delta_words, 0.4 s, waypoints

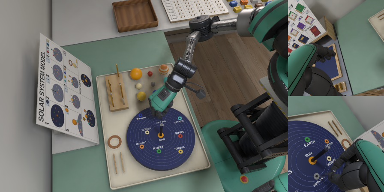R 54 805 431, -1 100 0, -78 -1 -63, 0, tips 15 37 124, 17 54 126, 6 44 70, -10 41 63, -21 39 56. L 294 591 111, 0 100 0, 94 0 35, 96, tips 15 12 123, 21 -106 124, 4 -106 125, -12 -107 122, -28 -104 102. Base. Camera 911, -1 84 54, 100 2 0

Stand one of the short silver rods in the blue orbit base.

R right 4 down 5 near 4 tipaway 0t501504499i500497499m500500500r500500500l500500500 L right 0 cw 1 B500500500
